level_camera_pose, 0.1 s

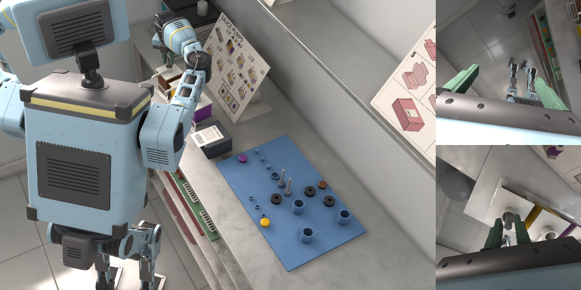R -194 1397 1666, 0 100 0, 96 0 -27, 23. L -561 1170 1469, 0 100 0, 97 0 -22, 110. Base. Camera 1578, 1 76 65, 100 -1 0
R452849666500600500596500473023 L360793617500600500597500478110 B500500500

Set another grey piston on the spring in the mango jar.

R452842666
